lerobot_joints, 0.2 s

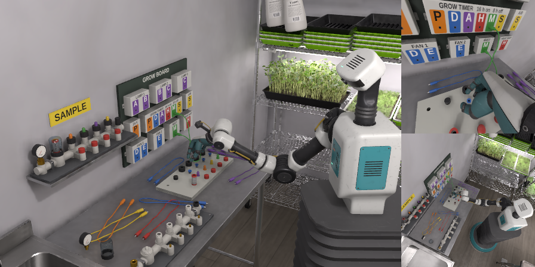R joints 28 24 96 -1 -83 77, 581 -427 112, 46 20 -86, 36 -93 -2, 12, tips 15 28 124, 16 65 125, 6 44 74, -10 41 66, -21 39 60. Torso joints 341. Base. Camera 510 1265 975, 1 -92 -40, -100 -2 0
{"j1.pos": 27.8, "j2.pos": 23.8, "j3.pos": 96.4, "j4.pos": -0.8, "j5.pos": -83.4, "j6.pos": 76.7, "grip.pos": 12, "thumb_x.pos": 14.9, "thumb_y.pos": 27.6, "thumb_z.pos": 124.2, "index_x.pos": 15.5, "index_y.pos": 65.2, "index_z.pos": 125.0, "middle_x.pos": 6.3, "middle_y.pos": 43.6, "middle_z.pos": 74.1, "ring_x.pos": -9.8, "ring_y.pos": 40.5, "ring_z.pos": 66.2, "little_x.pos": -21.5, "little_y.pos": 39.2, "little_z.pos": 60.0, "t1.pos": 340.7, "forward.pos": 0.0, "left.pos": 0.0, "turn_left.pos": 0.0}

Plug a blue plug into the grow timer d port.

{"j1.pos": 29.0, "j2.pos": 23.1, "j3.pos": 95.6, "j4.pos": 1.0, "j5.pos": -82.7, "j6.pos": 71.4, "grip.pos": 12, "thumb_x.pos": 15.1, "thumb_y.pos": 27.8, "thumb_z.pos": 123.9, "index_x.pos": 15.4, "index_y.pos": 65.3, "index_z.pos": 125.0, "middle_x.pos": 6.5, "middle_y.pos": 43.6, "middle_z.pos": 74.0, "ring_x.pos": -9.8, "ring_y.pos": 40.5, "ring_z.pos": 66.3, "little_x.pos": -21.3, "little_y.pos": 39.2, "little_z.pos": 60.0, "t1.pos": 340.7, "forward.pos": 0.0, "left.pos": 0.0, "turn_left.pos": 0.0}
